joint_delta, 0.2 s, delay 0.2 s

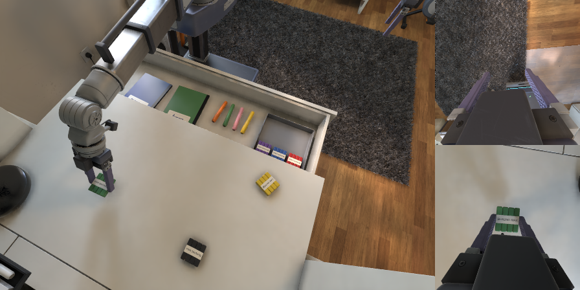R joints 85 138 119 -2 -65 3, 104 -931 163, 1 -41 -91, -100 -3 1, 51. L joints 1 155 187 0 -90 -1, 792 169 151, 0 0 -100, 0 -100 0, 80. Torso joints 542. Camera 463 -950 764, -16 40 -90, 91 42 2

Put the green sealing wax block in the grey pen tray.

R443469469543499408491
